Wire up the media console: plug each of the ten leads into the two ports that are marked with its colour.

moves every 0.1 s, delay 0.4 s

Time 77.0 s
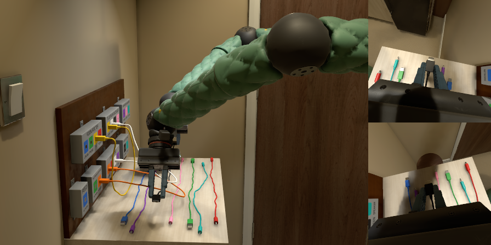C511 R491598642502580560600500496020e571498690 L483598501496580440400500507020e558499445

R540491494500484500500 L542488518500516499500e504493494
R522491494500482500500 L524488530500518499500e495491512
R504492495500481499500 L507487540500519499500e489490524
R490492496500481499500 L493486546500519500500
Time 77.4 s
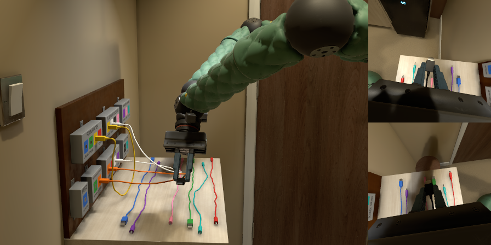C511 R512588640493580560599500512020e581488702 L504588502486580441403499522020e566489433

R483492496500481500500 L486486547500519500500
R480491496500481501500 L483485548500520500500e486495534
R480490495500480501500 L483484549500520500500e487493534
R480490495500480500500 L484484549501519501500e488497533
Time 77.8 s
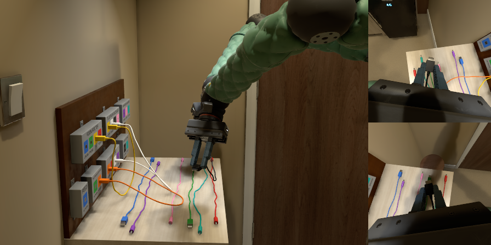C511 R516585638479580556594500535020e584485705 L509583515473580446411500545020e564485436

R480491495500480500500 L484484549501519501500e489499532
R479491495500481500500 L483484549500520500500e490498532
R479490495500481501500 L482484549500520500500e491498531
R480491494500480501500 L483485548501520500500e492500529
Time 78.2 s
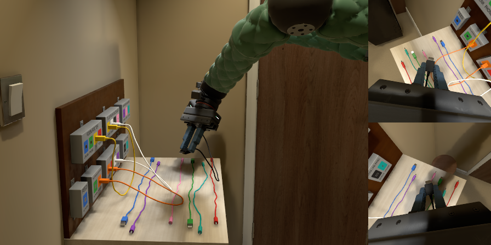C511 R506581636462580546577500564020e587481708 L500576540457580458430500571020e558480452

R480492494500480500500 L483485548501520500500e492503529
R477496493500480500500 L481485548501520501500e493503527
R474502493500481501500 L478488544501519501500e493506527
R470513492500481501500 L472492540500519500500e493510525
